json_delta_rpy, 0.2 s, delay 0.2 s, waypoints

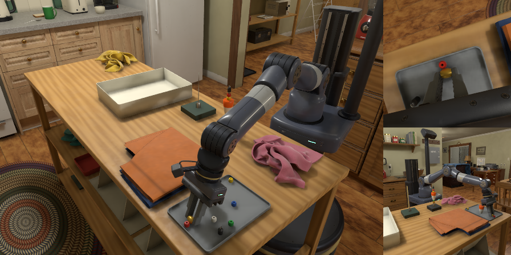R 805 -11 21, 32 -8 -94, -24 -97 0, 20. Base. Camera 1227 318 621, -67 -53 -52, -62 78 0

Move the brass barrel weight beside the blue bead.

{"arm": {"position": {"x": -0.5, "y": 1.0, "z": 22.6}, "rotation": {"roll": 0.0, "pitch": -0.1, "yaw": 0.0}, "grip": 0.10}, "base": {"forward": 0.4, "left": -0.3, "turn_left": 0.0}}
